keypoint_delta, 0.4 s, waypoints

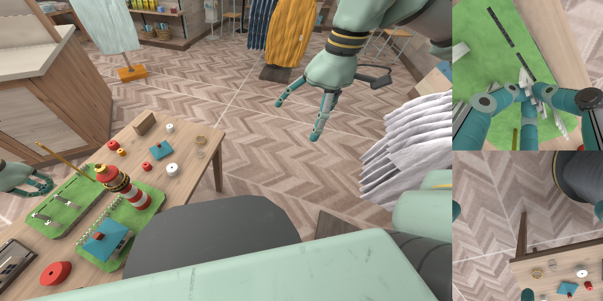R 217 256 325, 0 100 0, -92 0 -39, 142, tips 0 -82 147, 71 41 147, -71 41 147. L -655 519 227, 2 100 4, -93 1 37, 0, tips 0 14 144, 4 -1 145, -6 -1 145. Base. Camera 1338, 0 79 62, 100 0 0

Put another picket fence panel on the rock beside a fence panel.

R501500500499500500499500500m500500500 L518518546486501509514501498t500485492i475512481m524512481 B500500500
